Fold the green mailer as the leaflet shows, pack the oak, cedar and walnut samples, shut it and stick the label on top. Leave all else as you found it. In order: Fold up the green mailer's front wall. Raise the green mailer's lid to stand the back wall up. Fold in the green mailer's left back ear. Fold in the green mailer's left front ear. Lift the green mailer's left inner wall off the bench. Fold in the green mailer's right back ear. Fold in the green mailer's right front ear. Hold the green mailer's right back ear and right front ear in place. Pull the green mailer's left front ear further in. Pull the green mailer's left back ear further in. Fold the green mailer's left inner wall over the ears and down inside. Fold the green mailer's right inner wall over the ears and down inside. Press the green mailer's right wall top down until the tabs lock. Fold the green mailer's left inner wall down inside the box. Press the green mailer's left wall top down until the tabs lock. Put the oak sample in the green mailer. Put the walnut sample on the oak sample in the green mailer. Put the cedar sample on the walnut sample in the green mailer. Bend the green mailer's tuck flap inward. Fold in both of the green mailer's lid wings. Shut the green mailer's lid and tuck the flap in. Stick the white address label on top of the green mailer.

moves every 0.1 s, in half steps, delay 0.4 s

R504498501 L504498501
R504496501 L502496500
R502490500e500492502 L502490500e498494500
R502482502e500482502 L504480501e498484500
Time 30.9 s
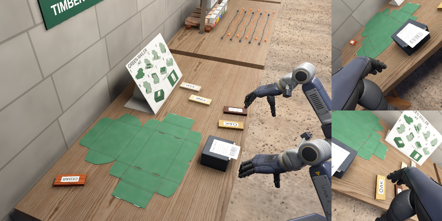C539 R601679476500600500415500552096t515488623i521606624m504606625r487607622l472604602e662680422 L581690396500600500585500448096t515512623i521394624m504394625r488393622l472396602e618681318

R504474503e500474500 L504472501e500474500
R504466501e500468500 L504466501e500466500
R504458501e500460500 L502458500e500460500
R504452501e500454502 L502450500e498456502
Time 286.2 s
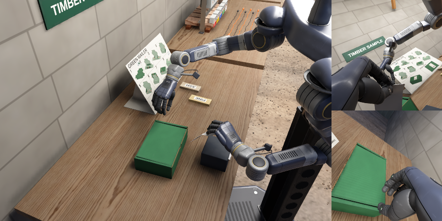C539 R500689488492599488445486418023t515528624i521566625m504566625r487566622l472568609e573650569 L546682449458556571529583452000t515457624i521448626m504445624r488450621l473450610e646679414

L400510521500490500500
L419524516500490502500
L459536506502494502500
R501500494502498500500 L496542497
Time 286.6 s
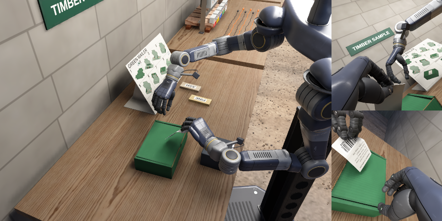C539 R500689488492599488445486418023t515528624i521566625m504566625r487566622l472568609e573650569 L521682454453556568532583454000t515457624i520448626m505446624r488450621l473450610e626687408

R489510466503496496500 L517544493504498503500
R473520437503492492500 L524544491505498505500
R466526422505490491500 L520546491
R464528420505490491500e419486437 L513540492504500503500m500506497r500501500
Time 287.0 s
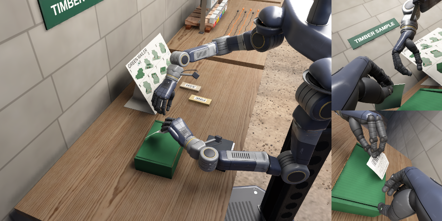C539 R500689488492599488445486418023t515528624i521566625m504566625r487566622l472568609e574650569 L504687458449556566534583456000t515457624i520448626m505446624r488450621l473450610e612688405

R466528422505490491500e426486432 L511522496
R469524428503490492500e436490429 L506506499
R485514455503494496500
R496502485
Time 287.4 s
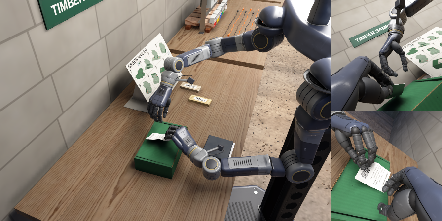C539 R496692480497599490448490415023t515528624i521566625m504566625r487566622l472568609e561649561 L507695457447553567533585459000t515457624i520448626m505446624r488450621l473450610e616688406

hold
hold
hold
hold
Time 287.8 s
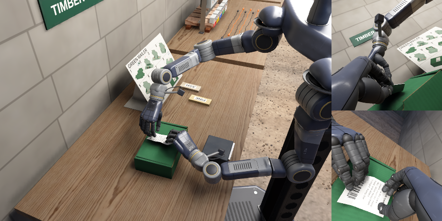C539 R489698463505600494455497411023t515528624i521566625m504566625r487566622l472568609e548646548 L508700456447551567532586460000t515458624i520448626m504446624r488451621l473450610e617688406

hold
R502500500 L500498498
R502500500
hold
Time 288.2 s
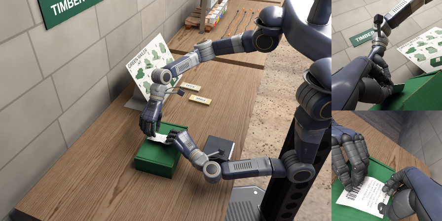C539 R489698463504600494454497411023t515528624i521566625m504566625r487566622l472568609e548646548 L509700456447552567532586460000t515458624i520448626m504446624r488451621l473450610e617688406

L502500500t503489496i500511495r500501500
hold
R502506498
R502520498
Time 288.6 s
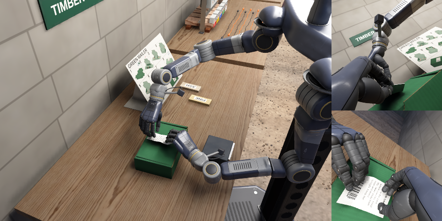C539 R489698463504600494454497411023t515528624i521566625m504566625r487566622l472568609e548646548 L508700456447552567532586460000t515458624i520448626m504446624r488451621l473450610e617688406

R502532500
R502536500
R502528500
hold
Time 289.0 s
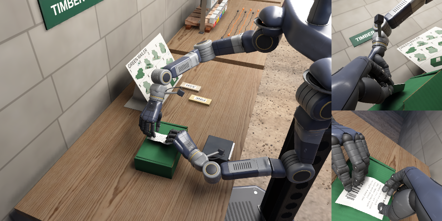C539 R489698463504600494454497411023t515528624i521566625m504566625r487566622l472568609e548647548 L508700456447552567532586460000t516458624i522448626m504446624r487452621l473450610e617688406

Lt501486495m500500499r500501500
hold
hold
Lt500493498i499506498
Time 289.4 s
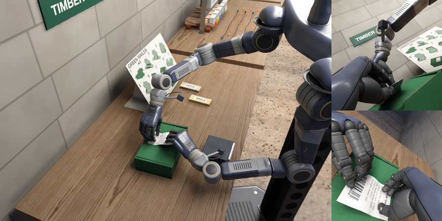C539 R489704463504600494454496411023t515528624i521566625m504565625r487566622l472568609e550650546 L508700456447551567532586460000t516459624i522447626m504450622r488452621l473450610e617688406

Rm499502501 Lt500501500i500501500m500500501r500499500
Rm499502502 Lt500502500i500498500m500499501r500498500l500498500
Lt500503500i500497500m500497501r500496500l500497500
Lt500503500i500496500m500496500r500495500l500495500
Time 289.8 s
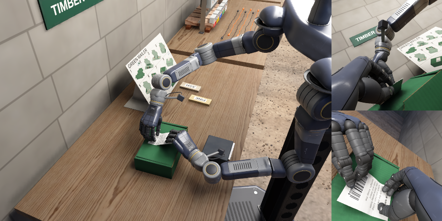C539 R489704463504600494455496411023t515528624i521566625m504565624r487566622l472568609e549650546 L508700456447551567532586460000t516459624i522447626m504449622r487453621l473450610e617688406

Lt500507500i500490500m500491501r500490500l499490500
Rm500502501 Lt500513500i500487500m500487502r500486501l500487500
Rm500503501 Lt500513499i499490500r500489500l500490500
Lt499511499r500491500l501493500
